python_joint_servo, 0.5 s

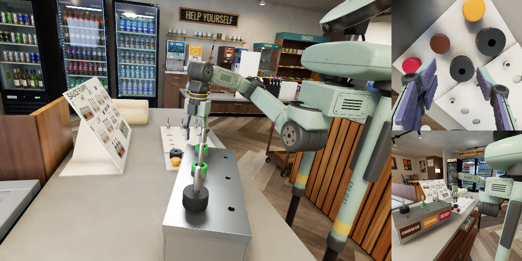R joints 76 104 -68 121 114 -100 -11, 591 -79 95, 0 0 -100, 88 -48 0, 56. Torso joints 605. Base. Camera 608 688 397, -2 -94 -34, -100 -1 8
arm.servo_j([1.331, 1.813, -1.194, 2.120, 1.981, -1.748, -0.198])
arm.gripper.move(0.056)
torso.move(0.605)
base.move(0.000, 0.000, 0.000)

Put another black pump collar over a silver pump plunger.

arm.servo_j([1.395, 1.808, -1.244, 2.135, 1.947, -1.710, -0.321])
